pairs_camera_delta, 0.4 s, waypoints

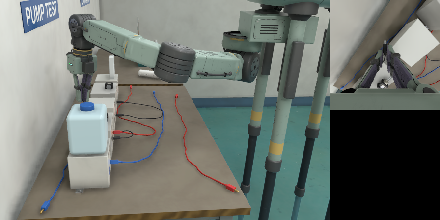R -292 -49 1107, -13 90 42, 70 -21 68, 9. Base. Camera 512, 2 -93 -36

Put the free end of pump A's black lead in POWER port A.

position x=+126 y=+3 z=+12 rotation rx=+1.5 ry=-23.7 rz=-10.0 grip=-9
